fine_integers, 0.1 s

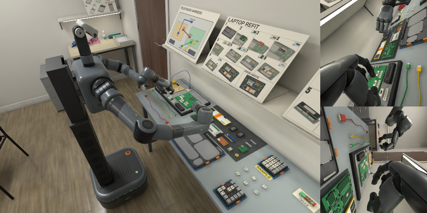R 606 -338 117, 71 29 -64, -23 96 19, 8, tips 17 29 108, 25 64 109, 6 44 75, -13 41 66. L 517 -71 121, 26 -5 -96, -70 68 -23, 11, tips 17 -27 107, 26 -66 109, 6 -44 75, -13 -41 66. Base. Camera -11 -1042 877, 33 71 -62, 89 -46 -6
60650,-33814,11719,-1640,22767,3368,793,1669,2913,10756,2546,6354,10904,560,4359,7489,-1316,4074,6606,51731,-7060,12108,-11613,26670,-2275,1112,1712,-2718,10746,2566,-6571,10924,560,-4389,7488,-1314,-4058,6637,0,0,0

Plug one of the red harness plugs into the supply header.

60665,-33807,11711,-1673,22769,3385,806,1596,2870,10756,2601,6413,10931,560,4360,7499,-1336,4072,6616,48841,-8724,11763,-13583,26923,-2178,1138,1718,-2716,10813,2510,-6581,10918,560,-4390,7499,-1331,-4056,6647,0,-1,-1
